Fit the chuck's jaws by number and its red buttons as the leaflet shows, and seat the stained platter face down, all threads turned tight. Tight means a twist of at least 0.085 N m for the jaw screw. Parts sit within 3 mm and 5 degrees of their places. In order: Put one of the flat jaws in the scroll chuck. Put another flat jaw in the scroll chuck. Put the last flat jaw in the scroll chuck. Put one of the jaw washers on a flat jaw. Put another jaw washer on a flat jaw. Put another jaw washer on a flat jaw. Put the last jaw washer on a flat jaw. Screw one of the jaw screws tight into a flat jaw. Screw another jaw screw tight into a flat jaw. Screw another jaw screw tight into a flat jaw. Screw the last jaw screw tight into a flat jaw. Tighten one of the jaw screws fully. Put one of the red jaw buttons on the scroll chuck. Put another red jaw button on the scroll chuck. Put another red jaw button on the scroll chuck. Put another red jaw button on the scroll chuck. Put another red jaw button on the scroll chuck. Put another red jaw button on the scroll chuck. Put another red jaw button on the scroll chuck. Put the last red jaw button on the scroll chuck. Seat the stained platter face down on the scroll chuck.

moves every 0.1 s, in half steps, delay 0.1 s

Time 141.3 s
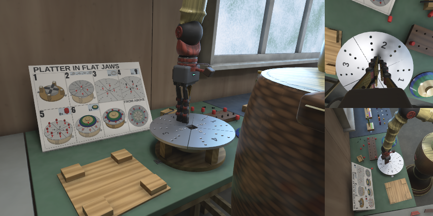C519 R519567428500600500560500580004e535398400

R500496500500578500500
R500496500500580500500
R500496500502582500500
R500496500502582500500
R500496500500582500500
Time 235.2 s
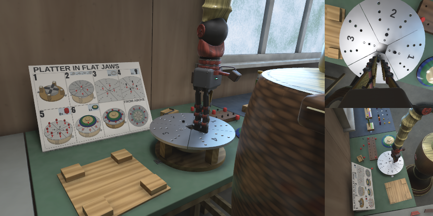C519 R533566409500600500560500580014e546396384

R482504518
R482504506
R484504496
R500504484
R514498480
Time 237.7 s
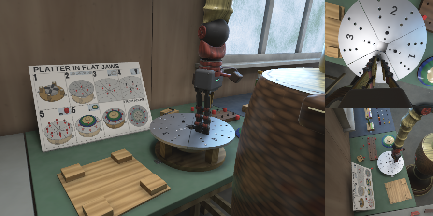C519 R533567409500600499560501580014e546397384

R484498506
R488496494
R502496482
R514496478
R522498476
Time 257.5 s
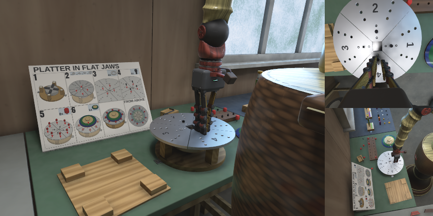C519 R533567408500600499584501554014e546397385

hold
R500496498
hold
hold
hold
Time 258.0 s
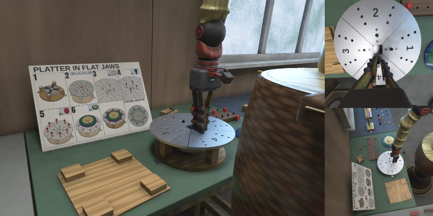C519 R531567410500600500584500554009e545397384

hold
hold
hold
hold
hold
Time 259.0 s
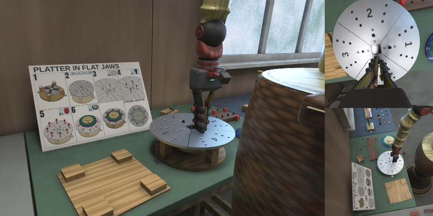C519 R532567410500600500593500538005e545397385

R502498500500582500500
R500496500500580500500
R498496500502580500500
R498496502502582502500
R498496502502580502500
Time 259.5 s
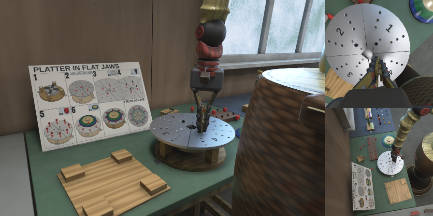C519 R532567409501600500595499470000e544397385

R496496504502580502500
R498496504502580500500
R498496506502582500500
R498496506502580500500
R500498508504576502500
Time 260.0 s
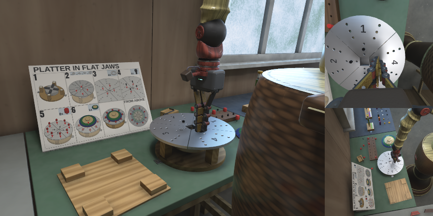C519 R532567408501600499555499416000e544397385

R500498508504550502500
hold
R502498508502504500500
hold
hold
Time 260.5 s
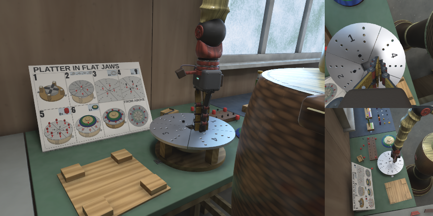C519 R531567408500600500522500402000e544396385

hold
hold
R504500496500526500513
R504498496500552500500
R504494496500566500500
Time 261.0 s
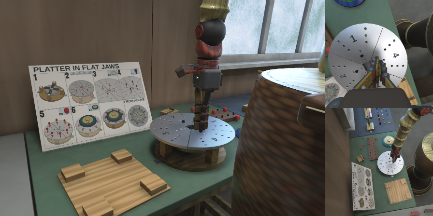C519 R531566410500600500517500401000e545396385

R502490496500566498500
R502484496500566498500
R500482498502564500500
R502486500502542500500
R502492500500518500500
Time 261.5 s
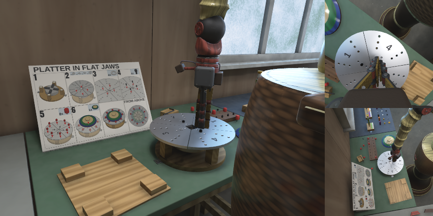C519 R531564409501600500461501408000e545394383

hold
hold
hold
hold
hold
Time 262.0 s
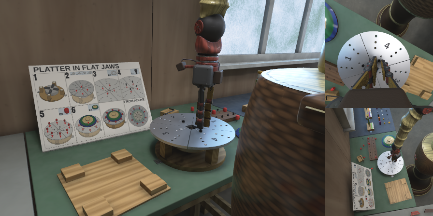C519 R531564410501600500454501411013e545394383

hold
R506486506500496500505
R512476520502492500500
R523478554502482500500
R535490586504472500500
R543498610504466498500
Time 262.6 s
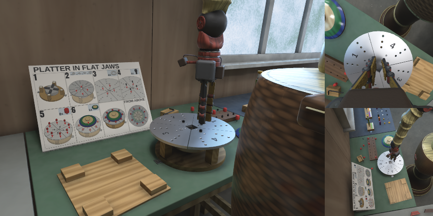C519 R534560416501600502462502408018e548392383

R547498614506464498500
R545496616506462498500
R545496614506460498500
R545496614506460496500
R547498614508462496500
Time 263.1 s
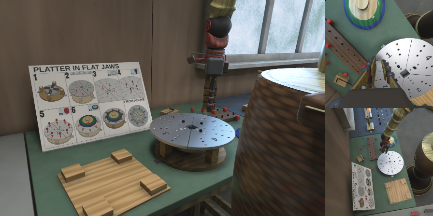C519 R545561445501600505493505400018e556397395

R545498614508462496500
R545496616508462496500
R545496616506462496500
R545496614506462496500
R543498614508462494500
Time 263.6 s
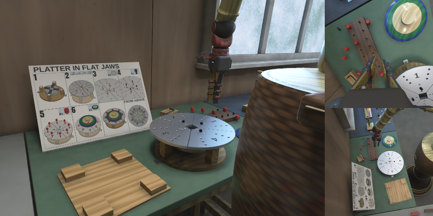C519 R557561474501600510526509404018e564405406

R543496614508462494500
R543496614508462494500
R543494614508462494500
R543496612508462494500
R543500610506464494500
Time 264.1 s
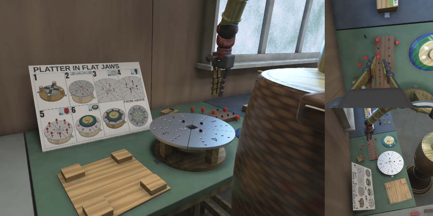C519 R568561504501599515556512418018e571416417

R539516602506464494500
R531536588508462492500
R523564564508462492500
R516584546508464492500
R512588530506470494500
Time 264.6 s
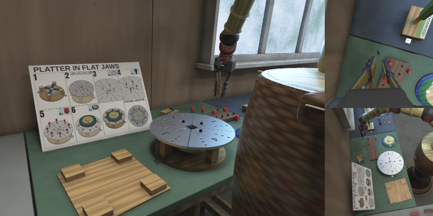C519 R577570526501598519580510441018e576436428

R508576522506476494500
R504552514506486496500
R500536504
R498514502
hold
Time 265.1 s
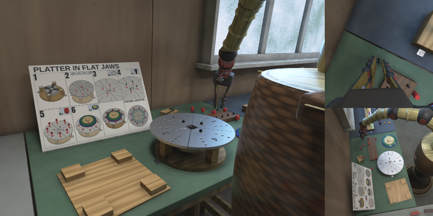C519 R578586531502598522588509453018e577453432

hold
hold
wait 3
R498494494
R496494492
hold
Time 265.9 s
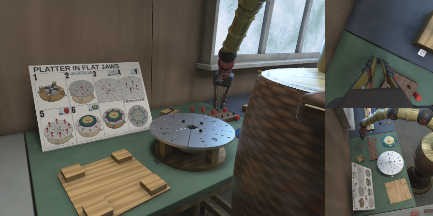C519 R578586531502597522588509453018e577454432

R498496496
hold
hold
hold
hold
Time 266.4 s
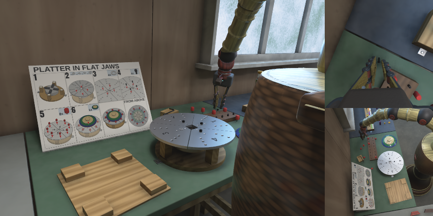C519 R578586531502597522588509453018e577454432

hold
R500504498500506500500
R500514500500512500500
R500518500500512500500
R498514502500506500500
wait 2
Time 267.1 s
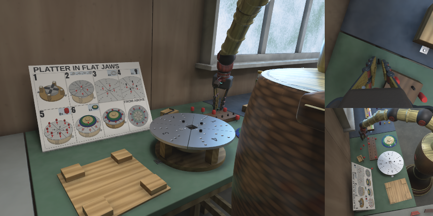C519 R578590532503598522585509447018e576458432

hold
R500500496500500500491
hold
hold
hold
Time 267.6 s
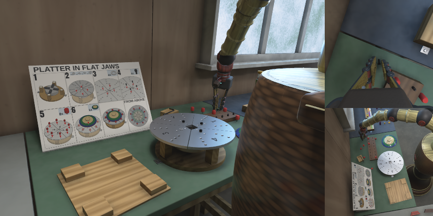C519 R578590532503598522585509447018e576458432

hold
hold
R502498494
hold
hold
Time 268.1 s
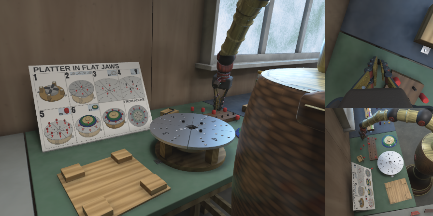C519 R578590532503598522585509447010e576458432

hold
R498480492
R498456486500498498500
R496424482500492498500
R494404476498484496500
R492400470496460494500
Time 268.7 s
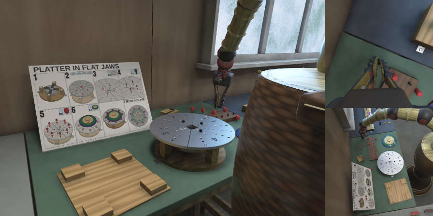C519 R578583530503598522586508449010e576450431

R488408464492436488500
R485432448490420486500
R479456432490416486500
R475478416490414488500
R473488406490414488500
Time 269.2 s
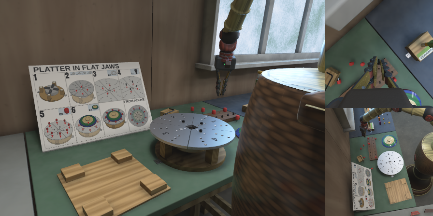C519 R575565520502598518600498499010e575429425

R471494402490414488500
R473496402490414488500
R471496404490412490500
R471498404490412492500
R471496404492414492500
